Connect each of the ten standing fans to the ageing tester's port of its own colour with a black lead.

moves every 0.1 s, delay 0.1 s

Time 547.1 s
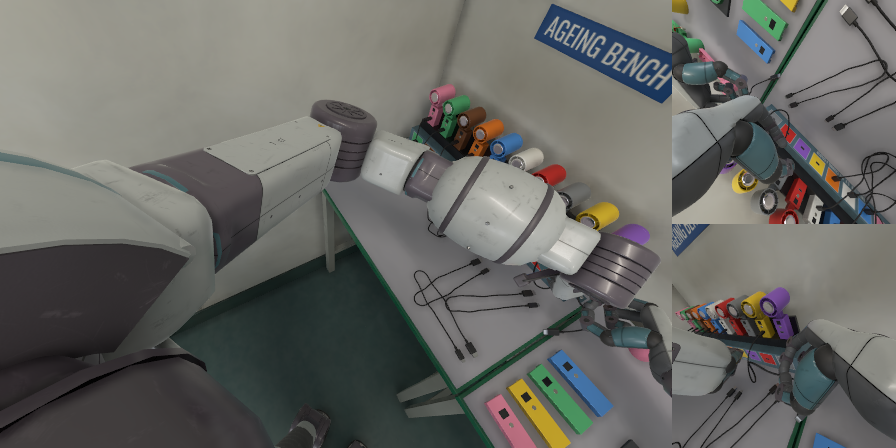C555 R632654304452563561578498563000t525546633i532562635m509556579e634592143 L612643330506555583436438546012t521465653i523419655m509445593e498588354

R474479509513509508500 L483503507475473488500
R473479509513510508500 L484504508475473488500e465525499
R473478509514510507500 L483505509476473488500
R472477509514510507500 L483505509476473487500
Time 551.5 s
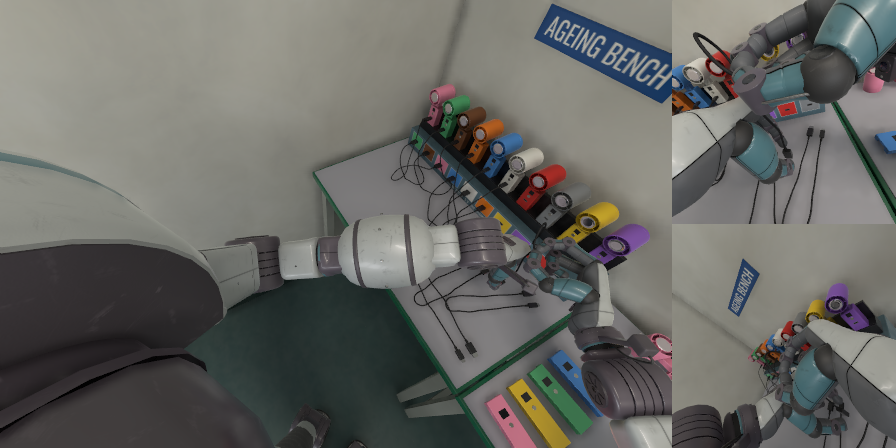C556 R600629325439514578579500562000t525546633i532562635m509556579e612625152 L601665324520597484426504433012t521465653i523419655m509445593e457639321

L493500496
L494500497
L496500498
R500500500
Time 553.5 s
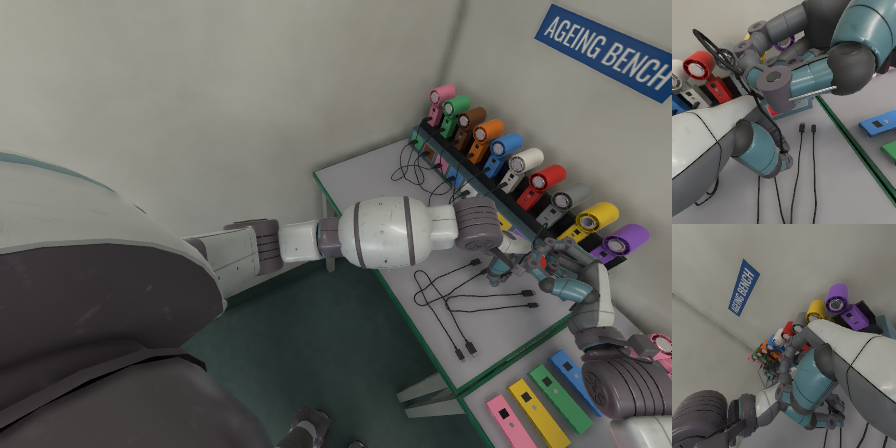C555 R600629325439514578579500562000t525546633i532562635m509556579e612625152 L600665325513596475415498448000t522456653i525432654m509445589e457634328

R501500500t500509496i498492495m500500501 Lm500500496
R503501501t499498500i497502499m500499505 Lm500500496
R505503502t498483503i494520503m500501508 Lm500500496
R505504503t498477504i491533503m500499511
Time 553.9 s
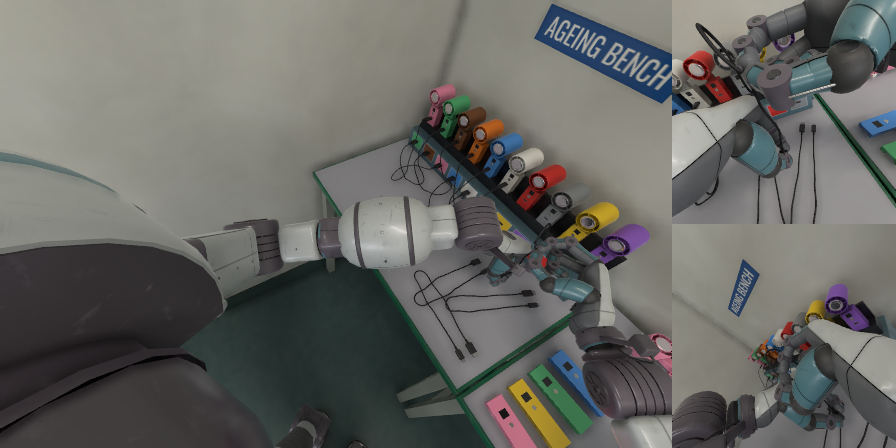C555 R601629325439514578579500562000t525542634i530567635m509555584e613624153 L600665325513596475415498448000t521455652i525432654m509445584e457634328

R505504503t499480504i494527503m500499509 Lm500500496
R505503503t500490500
R505503503 Lm500500497
R506503503t500499499 Lm500499498
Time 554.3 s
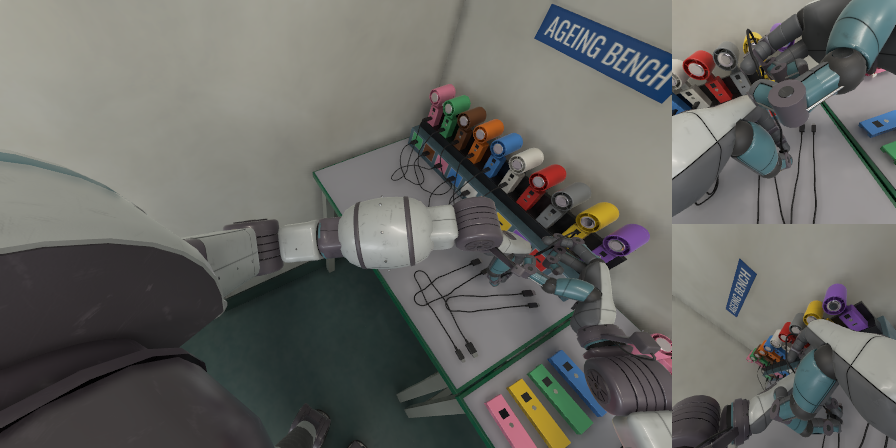C555 R603631326439514578579500562032t524522637i524594638m509554592e614623154 L600665325513596475415498448000t521455652i525432654m509445580e457634328

R506503503
R506503503
R506502500
R509500492
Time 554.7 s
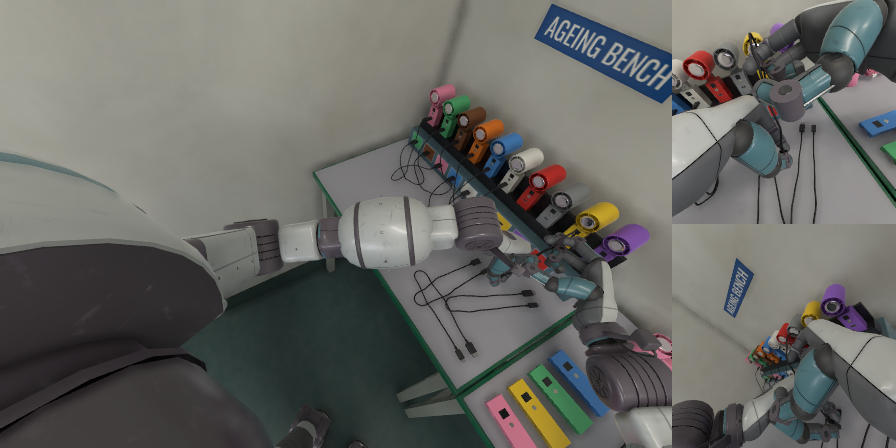C555 R606632327439514578579500562032t524522636i524594638m509554592e616622155 L600665325513596475415498448000t521455652i525432654m509444579e457634328

R513498483
R518496474
R524498469498500499500 L500499499501502501500
R528506467494499495500 L501495498505507503500
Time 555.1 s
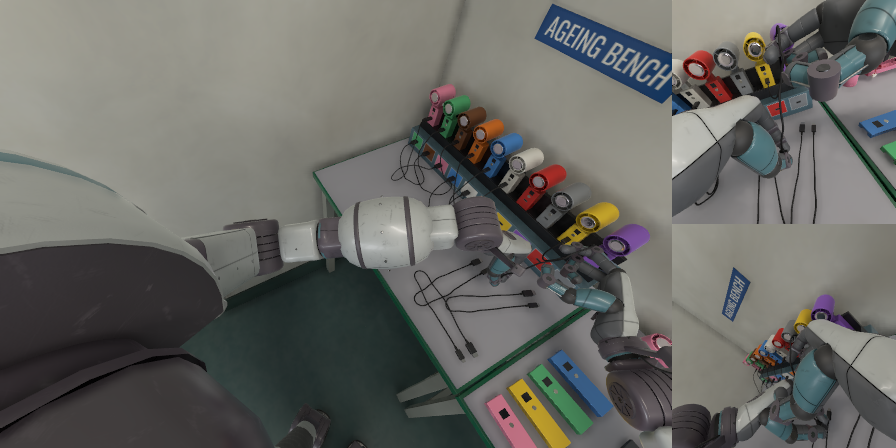C555 R613631318439515578579500562032t524522636i524594638m509554592e621613147 L600665325512596475414498449000t521455652i525432654m509444579e457634328

R528515472490498491500 L502491497510513505500
R525526484484497487500 L504488496514519507500
R521533496480497484500 L504486495517523509500e523473528
R519534503479497483500 L504483495519526510500e527468529
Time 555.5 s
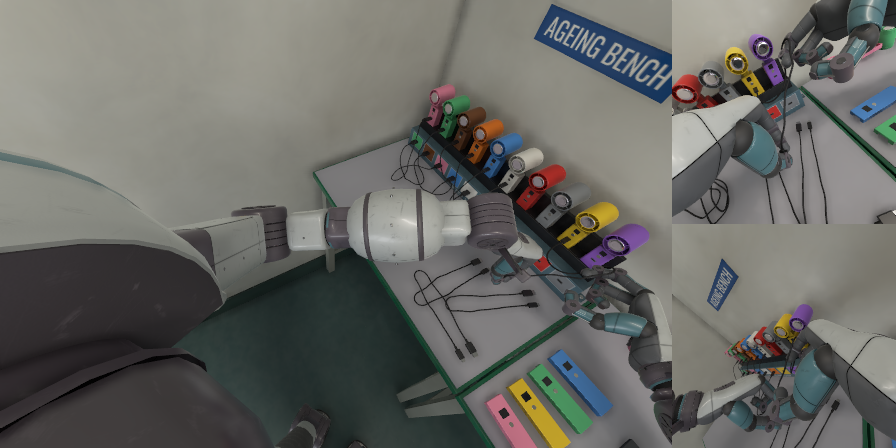C555 R623641310441539571577499564032t524522636i524594638m509554592e633595145 L601660324499600492405497470000t521455652i525432654m509444579e464626337

R515529504482497485500 L503485495518524509500
R509515502490498491500 L502490496510515506500
R502506499
hold
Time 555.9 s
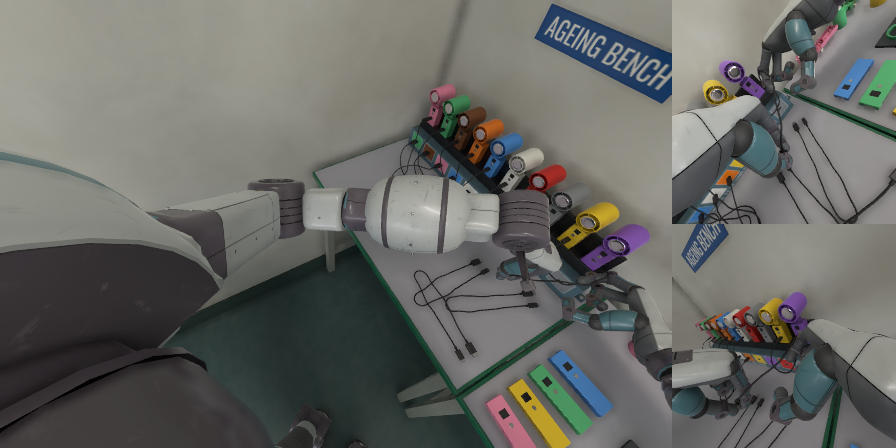C556 R627650311446558561575499566032t524522636i524594638m509554592e639589150 L601657323491599510401491492000t521455652i525432654m509444579e470618343

hold
hold
L500501501500500500500
R501500501 L501500501
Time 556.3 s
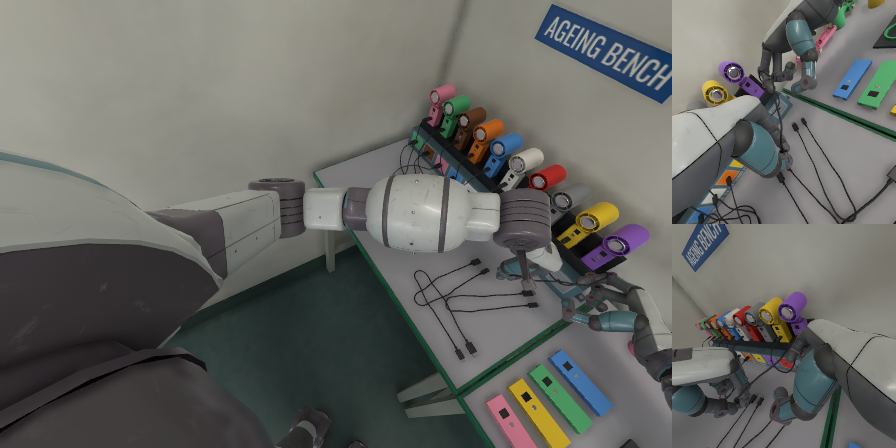C556 R627650311446558561575499566032t524522636i524594638m509554592e640589150 L601656323491599509401491492000t521455652i525432654m509444579e471618343

Lt502486496
hold
hold
R503509502495499496500 L501494497509512504500
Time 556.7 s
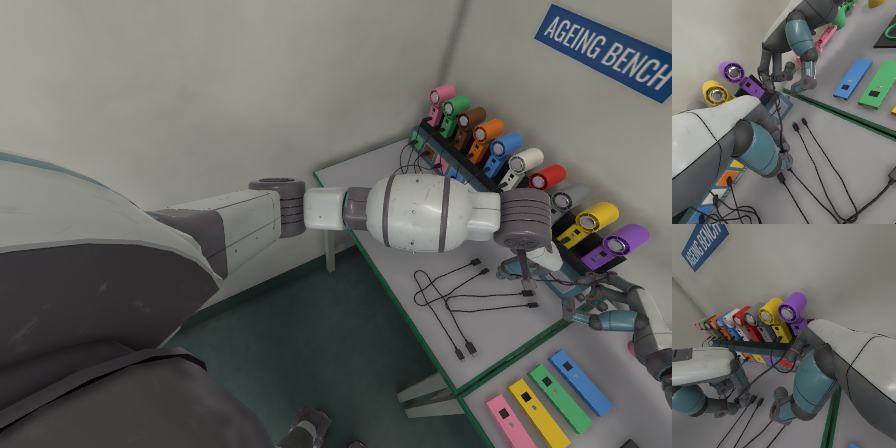C555 R627650311446558561575499566032t524522636i524594638m509554592e640589150 L601656323491599510401491492000t522455653i525432654m509444579e471618343

R506517504490498492500 L502487495518523508500
R508516504490498491500 L504482493522529511500
R505512502493499494500 L503486493522530512500
R502506500496500497500 L502486492522530512500
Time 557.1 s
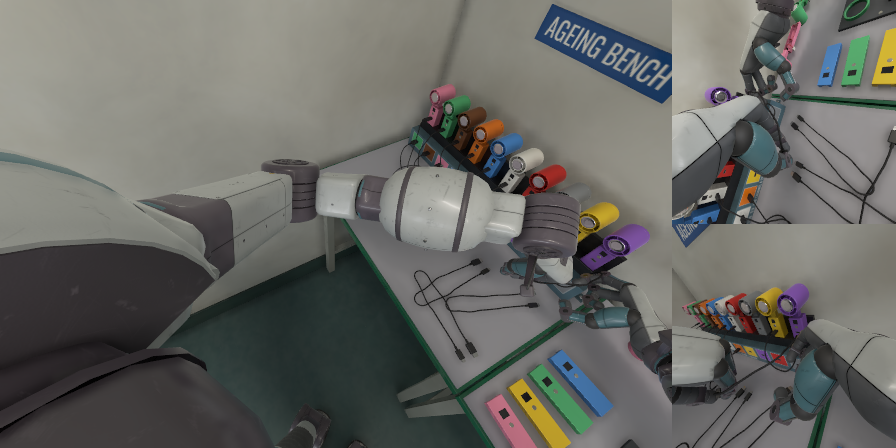C556 R630657312451569553573500568032t524522636i524594638m509554592e642587155 L602651322487591540406476523000t522455653i525432654m509444579e480607349

L500485494522530511500
L500485494522529511500e525465513
L500487496522529512500e524464512
L500489497522529512500e522466510
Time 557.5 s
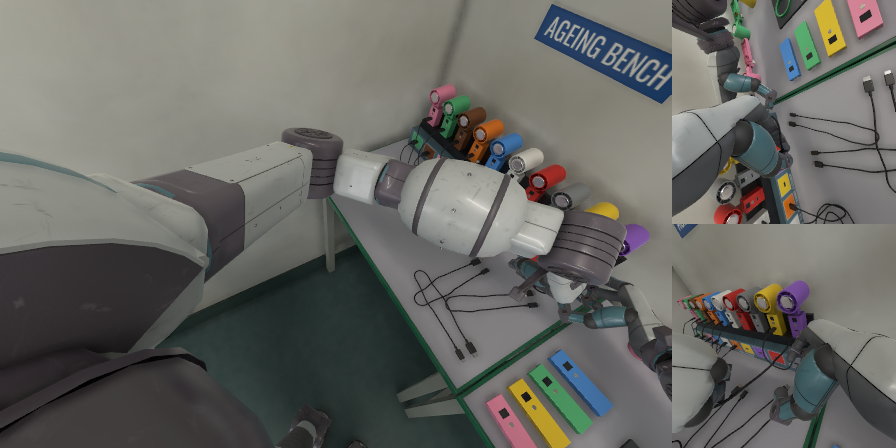C555 R630657312452571552573500568032t524522636i524594638m509554592e643588155 L603644321498571570427451547000t522455653i525432654m509444579e491594355

L499490497521529512500e519468509
L498490498521529512500
L498490500521529511500
L498493502522529511500
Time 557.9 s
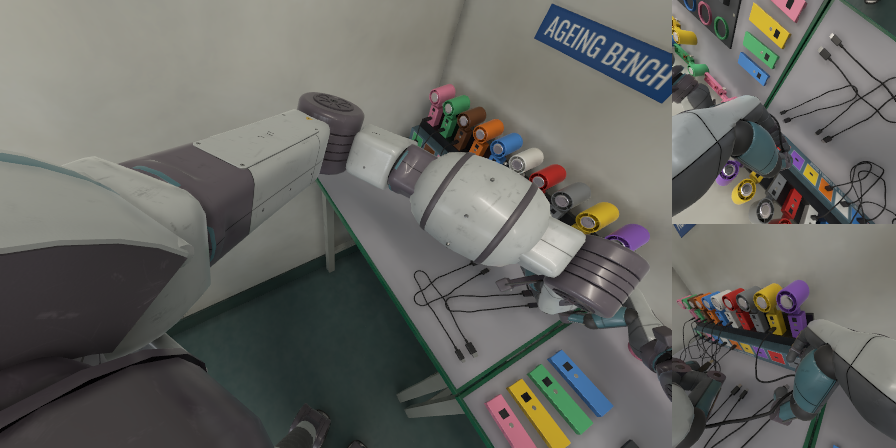C555 R630657312452571552573500568032t524522636i524594638m509554592e642587155 L603639321522548585459426553000t522455653i525432654m509444579e497580358

L498495503522529512500
L498498506522529512500
L499504511521528511500
L499519520517523509500
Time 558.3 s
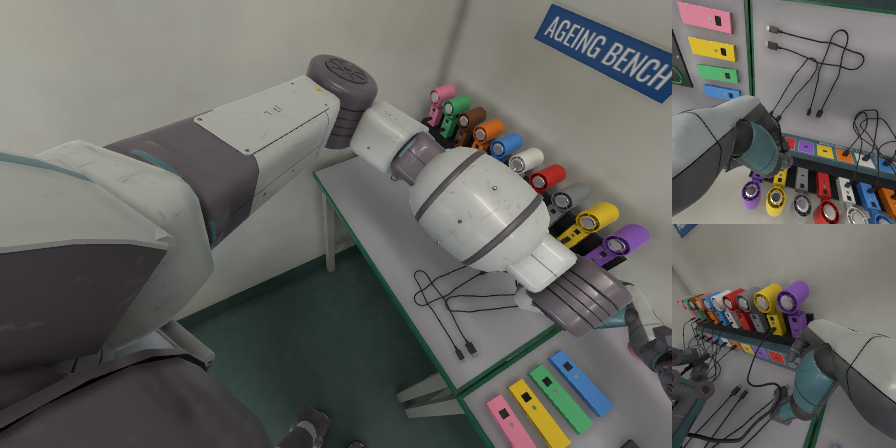C555 R630657312452571552573500568032t524522636i524594638m509554592e642587155 L604637324551527582491407536000t522455653i525432654m509444579e500568361

L499533528512517507500e492492506
L499544534507509504500e488505504
L500544535e487512502
L500530523
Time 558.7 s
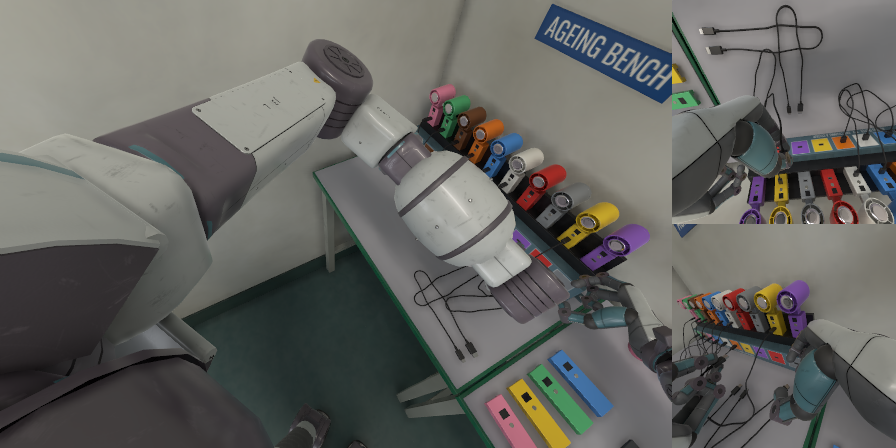C556 R630657312452571552573500568032t524522636i524594638m509554592e643587155 L604653336562521576502403525000t522455653i525432654m509444579e496569363

L500512509499500500500
hold
hold
hold
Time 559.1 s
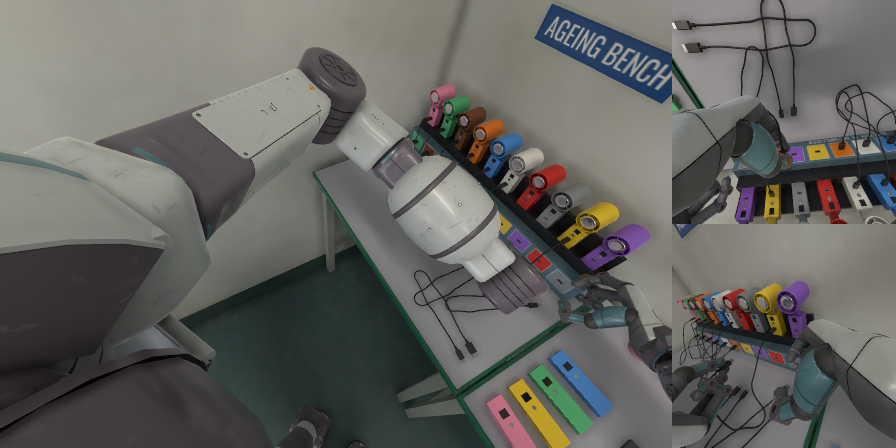C555 R630657312452571552573500568032t524522636i524594638m509554592e643587155 L604656338562521575502403525000t522455653i525432654m509444579e495570363

hold
L501516519
L502532537
L502538550
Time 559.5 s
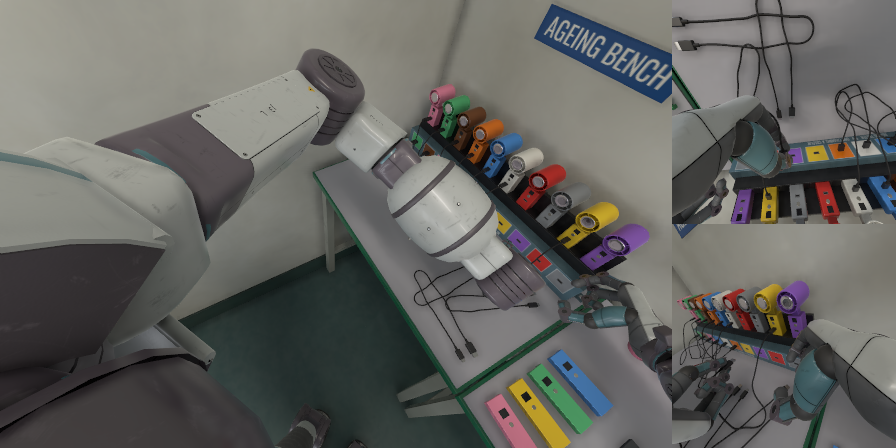C555 R630657312452571552573500568032t524522636i524594638m509554592e643588155 L605662345562521576502403526000t522455653i525432654m509444579e493572363

R500500501 L504531551
L509523545
L513518534
L514511522
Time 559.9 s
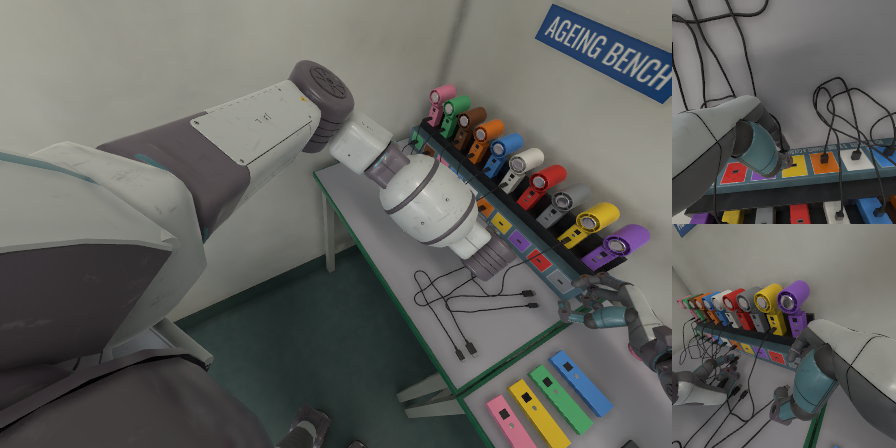C556 R630657312452571552573500568032t524522636i524594638m509554592e643588155 L608673362562521576502403525000t522455653i525432654m509444579e491576362

L512506513
L507502506
hold
L500500501
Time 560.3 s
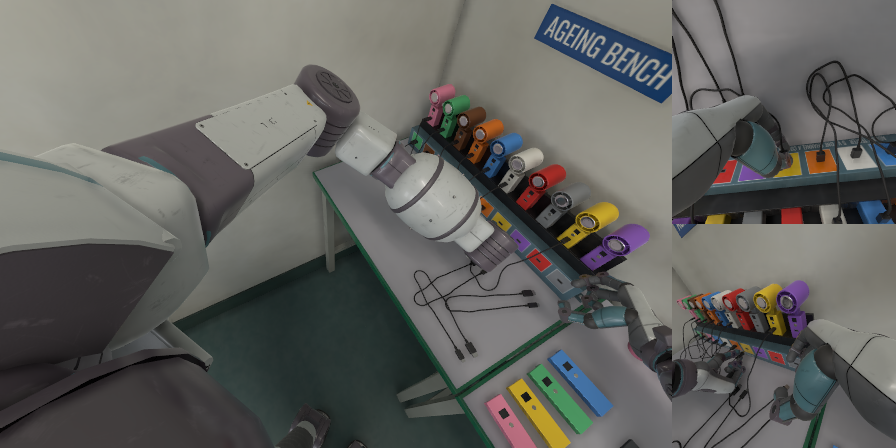C555 R630657312452571552573500568032t524522636i524594638m509554592e642588155 L611674366562521575502403526000t522455653i525432654m509444579e492576362

Le502497500
hold
hold
hold
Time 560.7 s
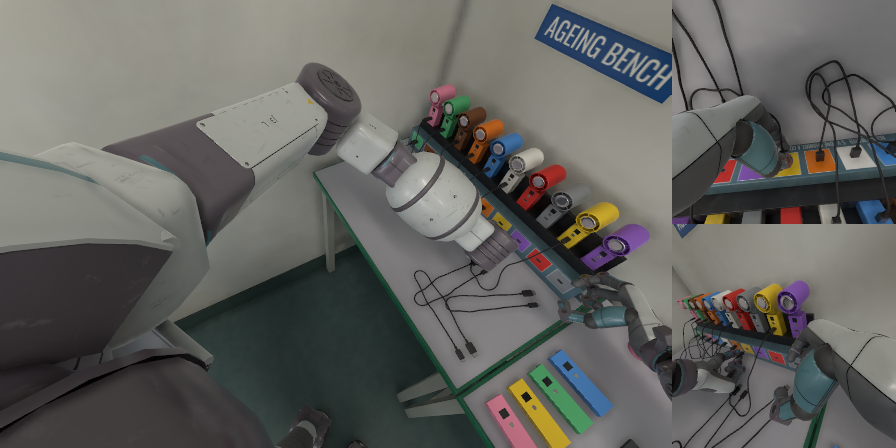C555 R630657312452571552573500568032t524522636i524594638m509554592e643588155 L611674366562521575502403526000t522455653i525432654m509444579e493576362

hold
hold
L499500499
hold
hold
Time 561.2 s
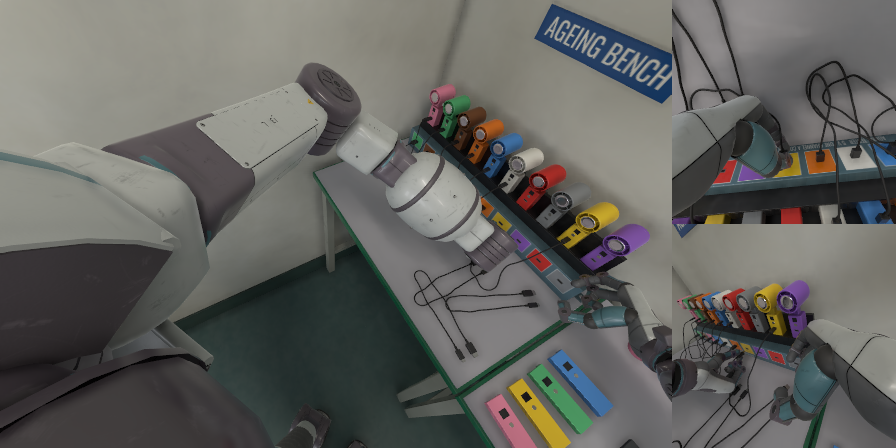C555 R630657312452571552573500568032t524522636i524594638m509554592e643588155 L611674366562521575502403526000t522455653i525432654m509444579e493576362

hold
L502500501501500499500
L504500502501500498500
L505500502501500497500
L504499502
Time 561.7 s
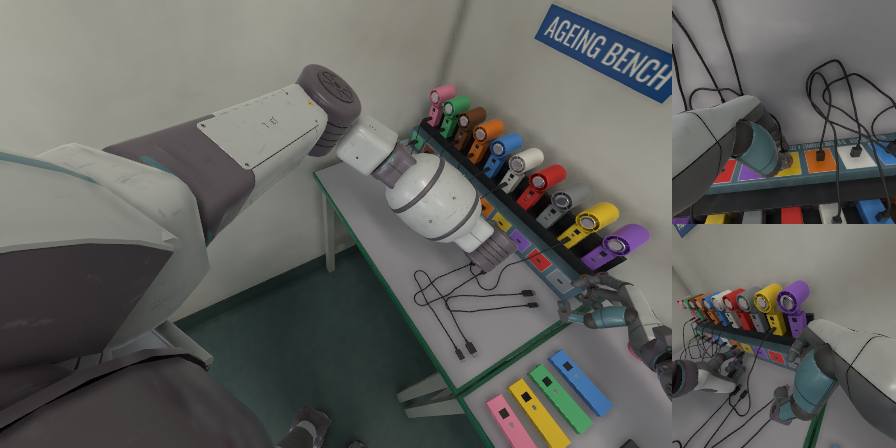C555 R630657312452571552573500568032t524522636i524594638m509554592e643588155 L612674366562520576500403525000t522455653i525432654m509444579e493577361

L504500501
L504500501
L503500501
L503500502
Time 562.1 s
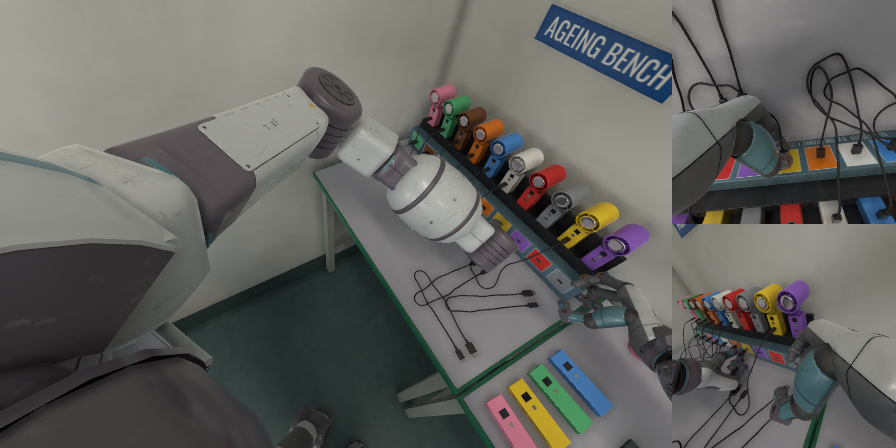C555 R630657312452571552573500568032t524522636i524594638m509554592e643588155 L613674367563518576499403524000t522455653i525432654m509444579e494577361

L503500502
L503500501
L504500502
L504500502
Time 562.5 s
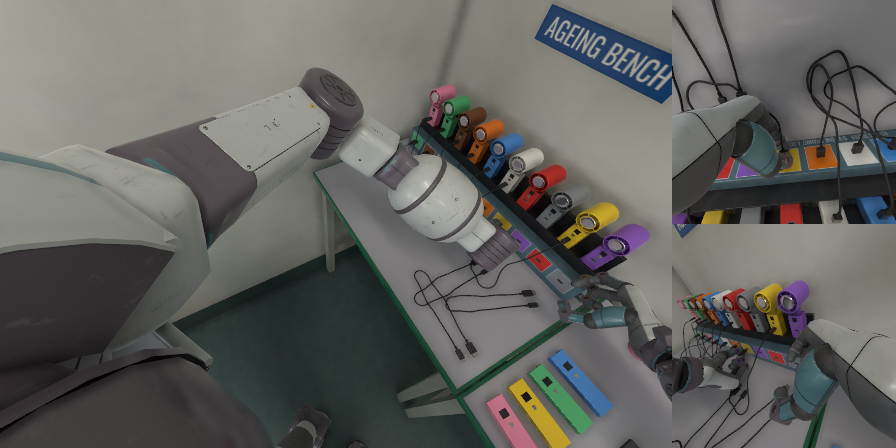C555 R630657312452571552573500568032t524522636i524594638m509554592e643588155 L614674367563518576499403524000t522455653i525432654m509444579e494577361

hold
hold
L504500501503500501500t502478492i504523491
L504500501504500502500t502474489i504526488
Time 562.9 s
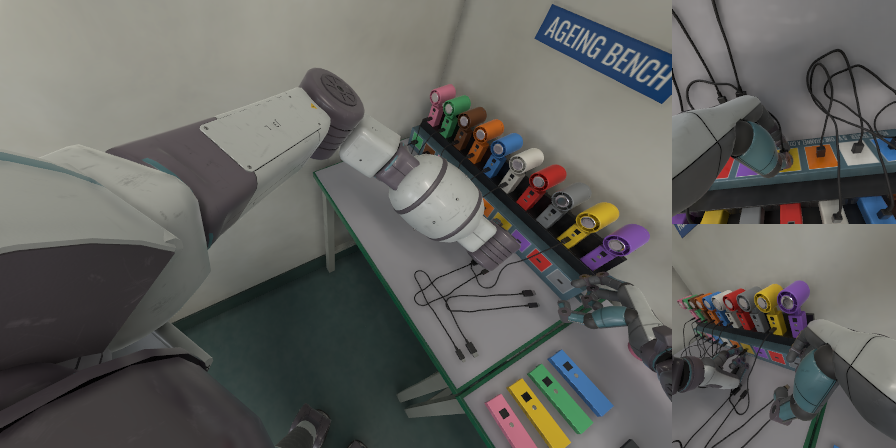C555 R630657312452571552573500568032t524522636i524594638m509554592e643588155 L614674368563518576499403524000t522455653i525432654m509444579e495577361

L504500501499500499500t502473489i505527488
L504500502494499496500
L504501502498500499500i504527487
L505502502505501503500
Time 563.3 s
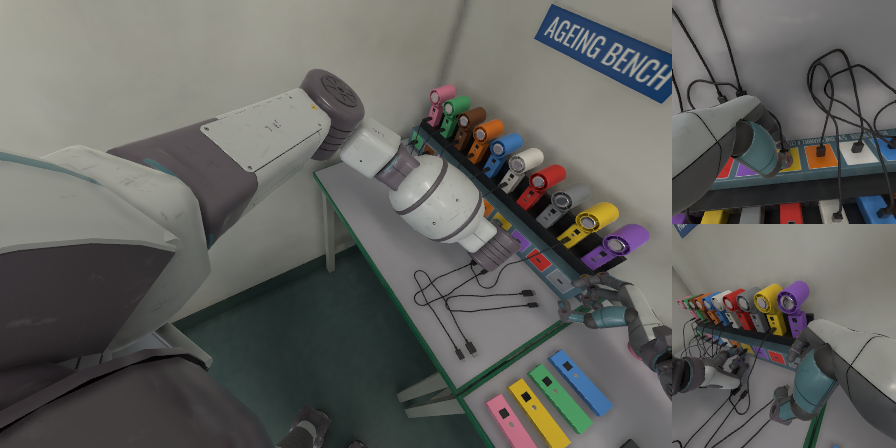C555 R630657312452571552573500568032t524522636i524594638m509554592e643588155 L615674368562519576497404526000t522454653i526433655m509444579e494578361

L505501502502501501500
L505500501495500497500
L505500503498500499500
L505501503505501503500
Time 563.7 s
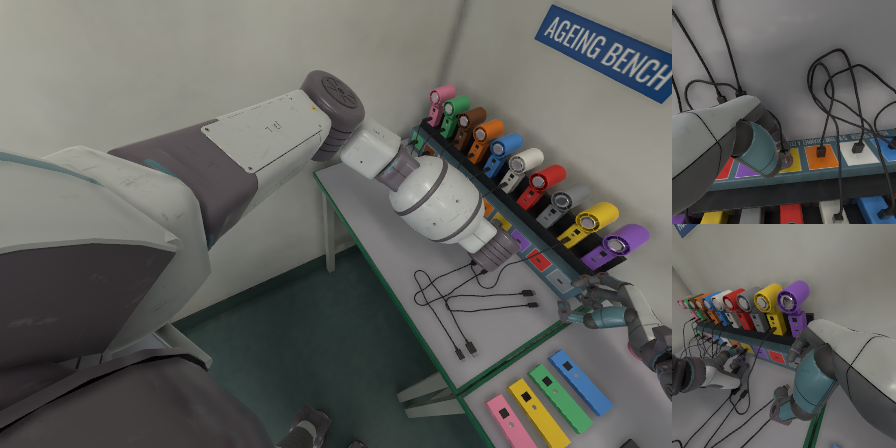C555 R630657312452571552573500568032t524522636i524594638m509554592e643588156 L615674368562519576497404526000t522454653i526433654m509444579e494578361

L506500502502501501500
L506500502495500497500
L505500503498500499500
L505500503505501503500
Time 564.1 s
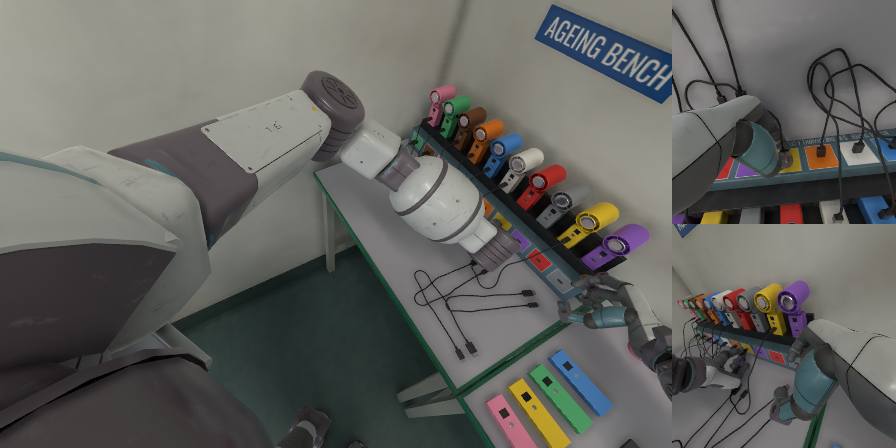C555 R630657312452571552573500568032t524522636i524594638m509554592e643588156 L615675368562519576497404526000t522454653i525433654m509444579e494578361

L506500502504501502500
L506500502499500499500
hold
hold
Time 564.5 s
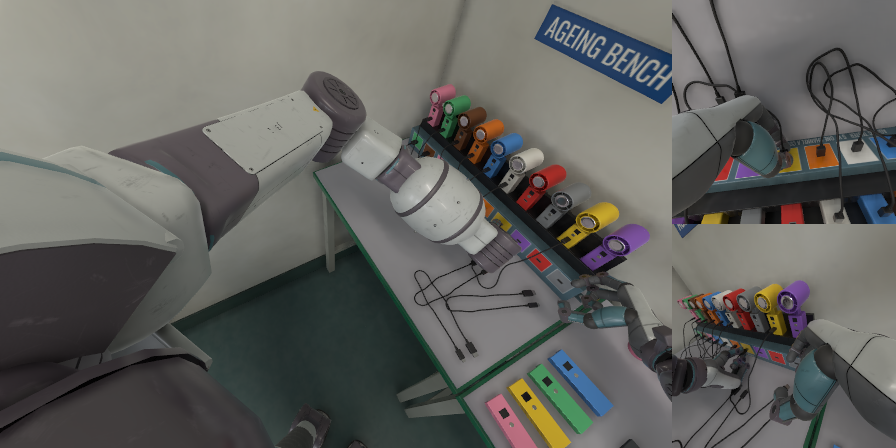C555 R630657312452571552573500568032t524522636i524594638m509554592e643588156 L615675368562518576499403523000t523454653i525433654m509444579e495578361

hold
hold
L506501502503501502500t503469486i505531484
L506501502504501503500t503466484i506534482
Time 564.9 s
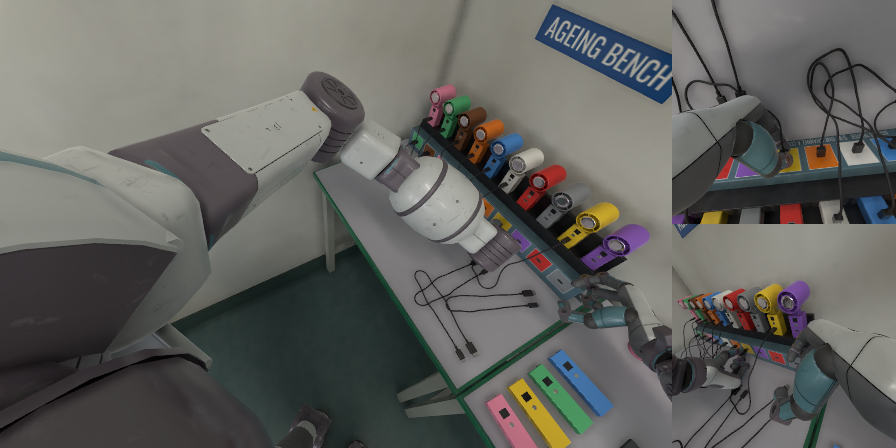C555 R630657312452571552573500568032t524522636i524594638m509554592e643588155 L615675368562518576499403523000t523454652i526433654m509444579e495578360

L506501502498500499500t503465484i506535481e503497500
L506500503491499495500t503465484
L506501503497500499500
L507501503506502504500
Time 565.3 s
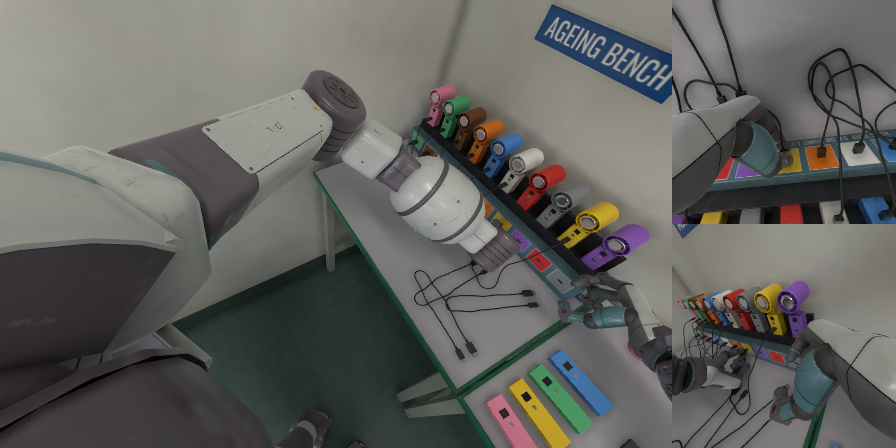C555 R630657312452571552573500568032t524522636i524594638m509554592e643588155 L615675368562519576497404527000t523454652i526433654m509444579e495578361

L508501502503501501500
L508500503494499496500
L506501503498500499500
L506501504506502504500
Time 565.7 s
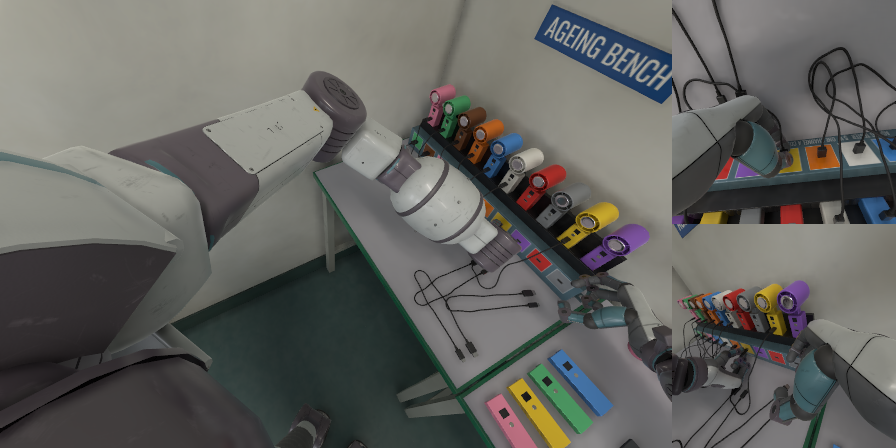C555 R630657312452571552573500568032t524522636i524594638m509554592e643588156 L615675368562518576497403525000t523454652i526433654m509444579e495578361

L507501503502501501500
L508500503493499497500
L507500503498500499500
L507501504506502504500
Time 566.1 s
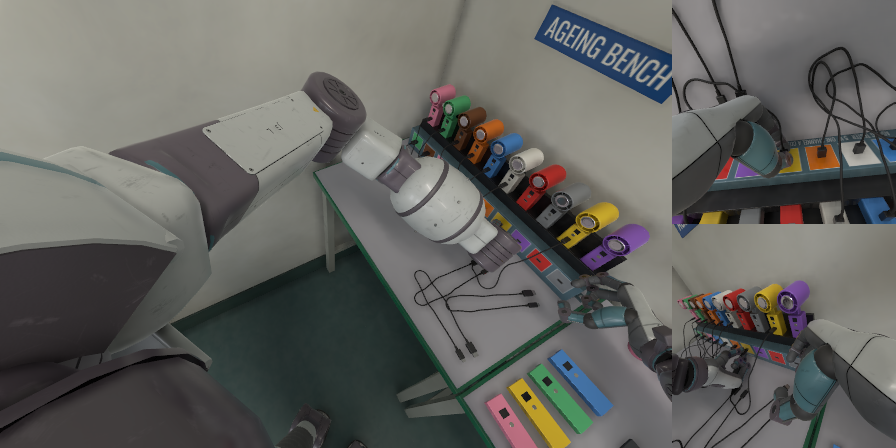C555 R630657312452571552573500568032t524522636i524594638m509554592e643588156 L615675368562519576498403526000t523454652i526433654m509444579e495578361

L508501503502501501500
L508499503493500497500
L508500504498500499500
L508501504506502503500
